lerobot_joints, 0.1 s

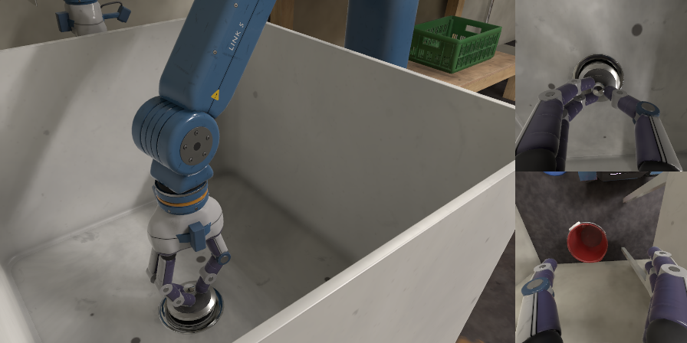R joints 126 -15 95 16 -30 -91, 551 -145 174, 0 -1 -100, 1 100 -1, 126, tips 0 -75 146, 12 74 147, -12 74 147. L joints 96 9 59 -2 -37 -15, 619 303 38, -1 0 -100, -99 13 1, 9, tips 0 12 145, 12 -17 146, -12 -11 145. Torso joints 602. Camera 818 691 502, -52 -66 -54, -79 62 1
{"right_j1.pos": 126.2, "right_j2.pos": -14.6, "right_j3.pos": 94.8, "right_j4.pos": 15.6, "right_j5.pos": -30.2, "right_j6.pos": -90.7, "right_grip.pos": 100, "right_thumb_x.pos": 0.0, "right_thumb_y.pos": -74.9, "right_thumb_z.pos": 145.6, "right_index_x.pos": 11.5, "right_index_y.pos": 74.0, "right_index_z.pos": 146.6, "right_middle_x.pos": -11.5, "right_middle_y.pos": 74.1, "right_middle_z.pos": 146.5, "left_j1.pos": 96.1, "left_j2.pos": 8.7, "left_j3.pos": 58.6, "left_j4.pos": -1.6, "left_j5.pos": -37.0, "left_j6.pos": -14.8, "left_grip.pos": 7, "left_thumb_x.pos": 0.0, "left_thumb_y.pos": 11.8, "left_thumb_z.pos": 144.7, "left_index_x.pos": 11.5, "left_index_y.pos": -17.0, "left_index_z.pos": 146.4, "left_middle_x.pos": -11.5, "left_middle_y.pos": -11.1, "left_middle_z.pos": 145.4, "t1.pos": 602.1}

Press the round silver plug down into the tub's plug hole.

{"right_j1.pos": 126.2, "right_j2.pos": -14.6, "right_j3.pos": 94.7, "right_j4.pos": 15.6, "right_j5.pos": -30.2, "right_j6.pos": -90.6, "right_grip.pos": 100, "right_thumb_x.pos": 0.0, "right_thumb_y.pos": -74.9, "right_thumb_z.pos": 145.6, "right_index_x.pos": 11.5, "right_index_y.pos": 73.6, "right_index_z.pos": 146.8, "right_middle_x.pos": -11.5, "right_middle_y.pos": 73.6, "right_middle_z.pos": 146.8, "left_j1.pos": 94.1, "left_j2.pos": 8.5, "left_j3.pos": 56.5, "left_j4.pos": -1.0, "left_j5.pos": -36.8, "left_j6.pos": -15.1, "left_grip.pos": 0, "left_thumb_x.pos": 0.0, "left_thumb_y.pos": -5.0, "left_thumb_z.pos": 136.8, "left_index_x.pos": 11.5, "left_index_y.pos": -0.2, "left_index_z.pos": 139.6, "left_middle_x.pos": -11.5, "left_middle_y.pos": -0.6, "left_middle_z.pos": 141.4, "t1.pos": 602.2}
